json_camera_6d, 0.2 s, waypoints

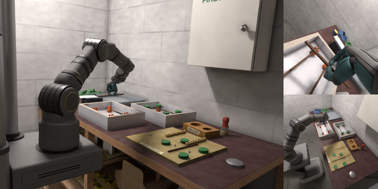R -169 10 1365, -6 97 25, -68 -22 70, 0, tips 15 31 90, 16 47 91, 5 38 53. Camera 1199, 6 -98 -17
{"arm": {"position": [-0.169, 0.010, 1.365], "rotation": [-0.731, 0.130, -0.670, -0.680, -0.224, 0.698], "gripper": 0.000, "thumb": [0.015, 0.031, 0.090], "index": [0.016, 0.047, 0.091], "middle": [0.005, 0.038, 0.053]}}

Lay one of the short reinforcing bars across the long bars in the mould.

{"arm": {"position": [-0.213, 0.020, 1.414], "rotation": [-0.769, 0.129, -0.626, -0.636, -0.244, 0.732], "gripper": 0.000, "thumb": [0.016, 0.035, 0.089], "index": [0.016, 0.043, 0.089], "middle": [0.005, 0.037, 0.054]}}
